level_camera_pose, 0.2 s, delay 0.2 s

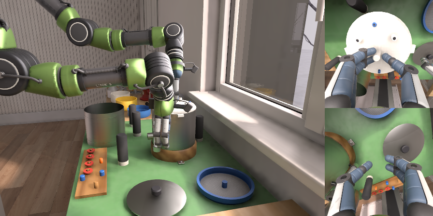R 3 312 673, 0 100 0, -22 0 -98, 29, tips 0 -24 145, 12 22 147, -12 22 146. L 42 233 869, -2 100 7, 5 7 -100, 13, tips 0 15 144, 12 -14 145, -12 -16 146. Base. Camera 452, 0 29 96, 100 1 0
R501578418500600500478500402029t500500500i500500500m500500500 L510558467498600507505507400013t500500500i500500500m500500500 B500500500

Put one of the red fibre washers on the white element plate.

Rm500499500 L510558467498600507505507400041t500514501i500485501m500486500
